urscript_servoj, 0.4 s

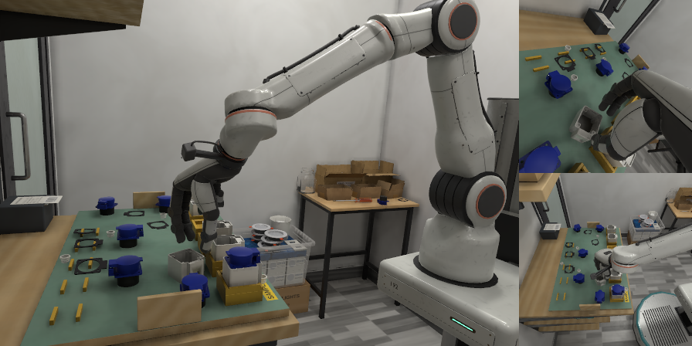R joints 12 15 107 -61 59 76, 597 -228 97, -1 0 -100, 24 -97 0, 52, tips 21 30 176, 34 103 178, 9 103 178, -14 58 90, -31 56 79. Torso joints 471. Base. Camera 835 445 380, -48 -85 -19, -87 48 5
servoj([0.2067, 0.2600, 1.8692, -1.0654, 1.0306, 1.3230])
rq_move(158)
set_thumb([0.021, 0.030, 0.176])
set_index([0.034, 0.103, 0.178])
set_middle([0.009, 0.103, 0.178])
set_ring([-0.014, 0.058, 0.090])
set_little([-0.031, 0.056, 0.079])
set_torso([0.471])
set_base([0.000, 0.000, 0.0000])

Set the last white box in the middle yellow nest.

servoj([0.1994, 0.2881, 1.8406, -1.0519, 0.9949, 1.3137])
rq_move(111)
set_thumb([0.021, 0.017, 0.176])
set_index([0.034, 0.116, 0.178])
set_middle([0.009, 0.116, 0.178])
set_ring([-0.014, 0.057, 0.093])
set_little([-0.030, 0.056, 0.081])
set_base([0.000, 0.000, 0.0001])
